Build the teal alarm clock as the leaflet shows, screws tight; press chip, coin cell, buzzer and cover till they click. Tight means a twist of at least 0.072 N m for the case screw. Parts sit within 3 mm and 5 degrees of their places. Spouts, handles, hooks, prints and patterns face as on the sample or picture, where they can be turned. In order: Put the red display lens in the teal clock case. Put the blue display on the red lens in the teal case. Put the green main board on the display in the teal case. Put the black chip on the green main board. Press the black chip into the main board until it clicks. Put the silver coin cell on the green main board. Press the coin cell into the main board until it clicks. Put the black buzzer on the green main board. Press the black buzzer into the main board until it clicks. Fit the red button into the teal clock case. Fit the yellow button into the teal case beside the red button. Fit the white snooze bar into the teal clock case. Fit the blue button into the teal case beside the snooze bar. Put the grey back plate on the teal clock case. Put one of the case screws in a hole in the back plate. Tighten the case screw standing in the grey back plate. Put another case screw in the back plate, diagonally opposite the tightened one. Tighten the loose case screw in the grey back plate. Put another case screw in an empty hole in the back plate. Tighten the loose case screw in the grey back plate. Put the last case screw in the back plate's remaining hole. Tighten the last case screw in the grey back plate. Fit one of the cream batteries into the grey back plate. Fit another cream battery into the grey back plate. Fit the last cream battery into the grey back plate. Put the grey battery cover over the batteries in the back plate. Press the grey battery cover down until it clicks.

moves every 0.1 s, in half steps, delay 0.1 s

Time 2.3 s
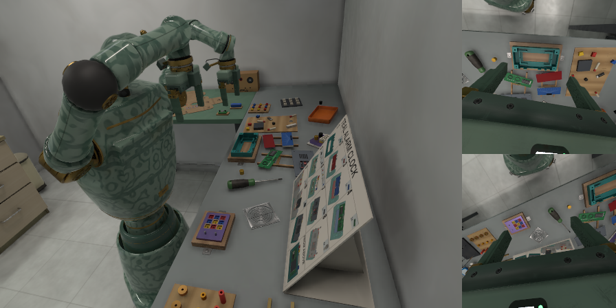C531 R461572438501600500541500591110e430528373 L489592512500600499541501591110e441525564

hold
B498503500
B492510500
R498498503 L498500503 B487517500
B485519501
B488514501
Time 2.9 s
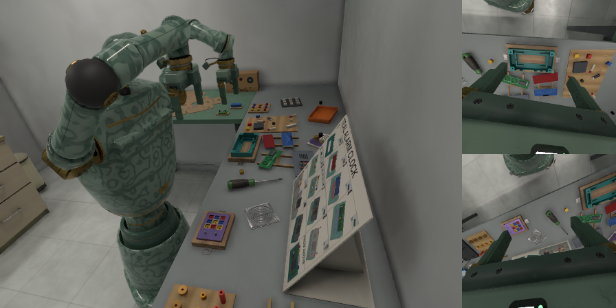C531 R460572442501600500541500591110e429528378 L488592517500600500541501591110e439525569

hold
hold
L502498494
hold
hold
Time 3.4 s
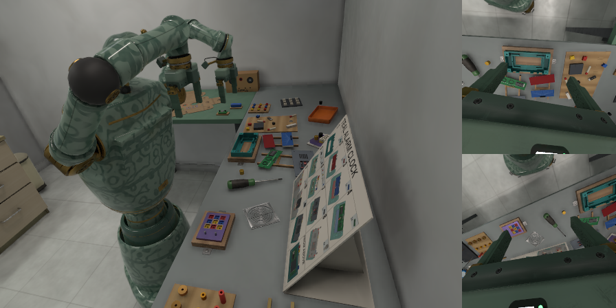C531 R458572447501600500541500591110e428528382 L486592521500600500540501591110e438525574

hold
hold
hold
L501500506498500499500
L507500512496502500500
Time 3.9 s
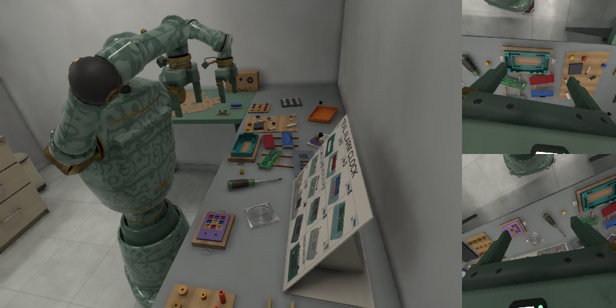C531 R458572447501600500541500591110e428528382 L486592522500600499540501591110e438525574

L515502521492504497500
L523508531488504497500
L529514540483508496500e501564550
L532526542482512495500e505580555
L537540538482516495500e516592553
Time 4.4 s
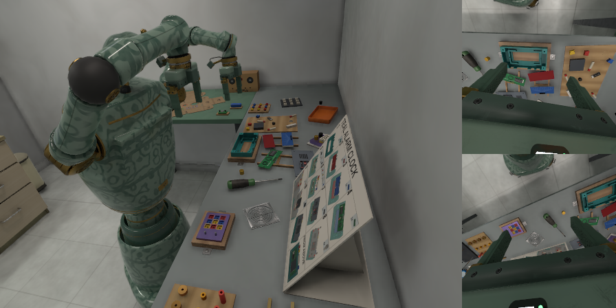C531 R458572447501600500541500591110e428528382 L492594530502599487546511588110e437535583

L540552530483522496500e528602545
L543564518485530497500e542610534
L545574500488536500500e555608521
L545580482492542497500e572604503
L546578465499548494500e580590487
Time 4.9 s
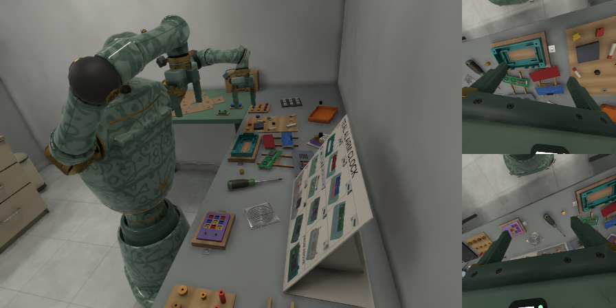C531 R458572448501600500541500591110e428528382 L503609535499596472565522573110e447563594

L546572451504552493500e591574470
L547562442510554492500e594562458
L545550441514554490500e586544451
L542536446518554488500e581518445
L539522454519548486500e568500446
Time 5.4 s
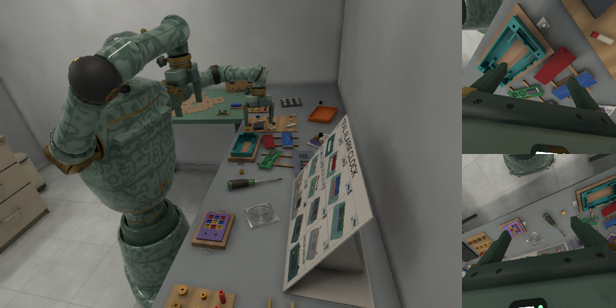C531 R458571447501600500541500591110e428527382 L516627522492597479593515534110e470582585

L538512460520542487500e555492452
L530506469519534489500e544490457
L523502479515524488500e530490469
L515500488510516492500e516492482
L506498494
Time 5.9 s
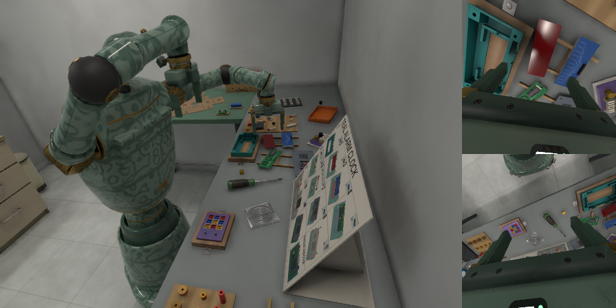C531 R458572447501600500541500591110e428528382 L526631512499600499600501499110e485581572

L501498498
hold
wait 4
L497498501
hold
hold
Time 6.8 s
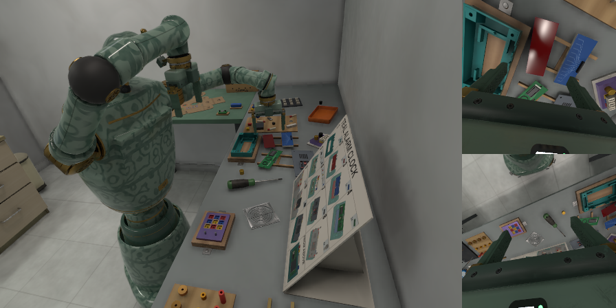C531 R458572447501600500541500591110e428527382 L526631512500600500600500497110e485580571

hold
L498514499502500501460
L498532499502500504460
L497548501500500504460
L496556500500500504483
L496548500
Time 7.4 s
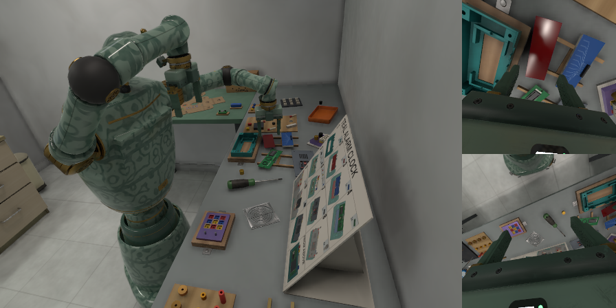C531 R458572447501600500541500591110e428527382 L526636511498600501600502498070e486582570

L497536501
L497524501
L497516501
L497508501
hold
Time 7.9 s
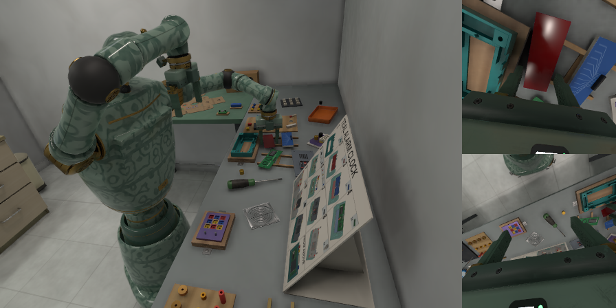C531 R458572447501600500541500591110e428527382 L525647511496600500600504498057e486585570

hold
L500502500500500500484
hold
hold
hold
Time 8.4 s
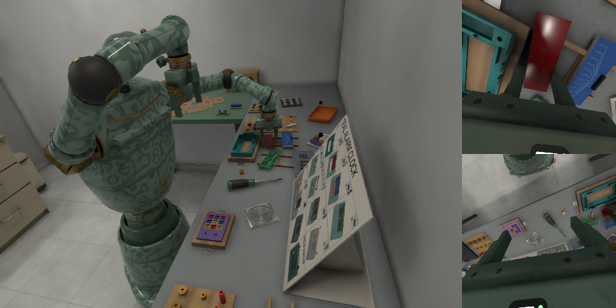C531 R458572447501600500541500591110e428527382 L525647511497600500600503498047e486586570

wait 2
L497494501
L497480501502502501500
L492458497500506500500
L489452495
L492474497500502500500
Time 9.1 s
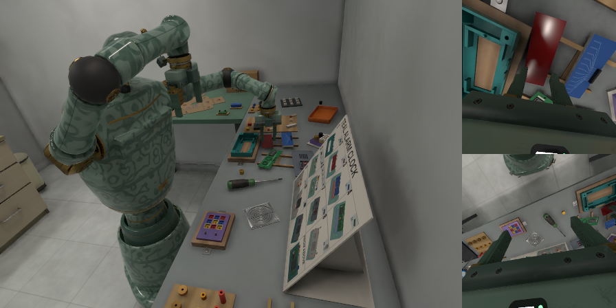C531 R458572447501600500541500591110e428527382 L525642511497600500600503496041e486584570

hold
hold
L501506510500500500467
L504512519499502497500
L505516525
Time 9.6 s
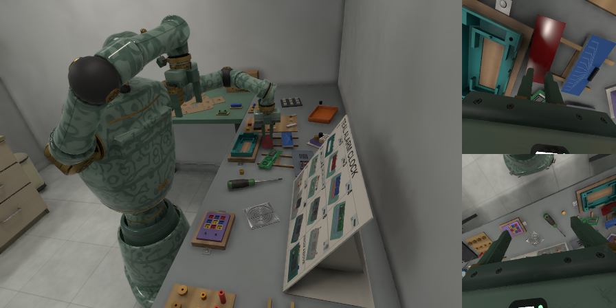C531 R458572447501600500541500591110e428527382 L524640512497600500600503495021e485583571

L504520524
L504520517501502498500
L502520508499502497500
L500516504499502497500
L499510502
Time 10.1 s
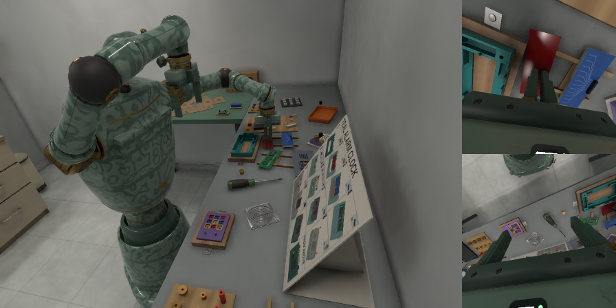C531 R458572447501600500541500591110e428527382 L525646517499600500600501493007e483585574

hold
hold
L504500498
L508500498
L509500497
L509500497
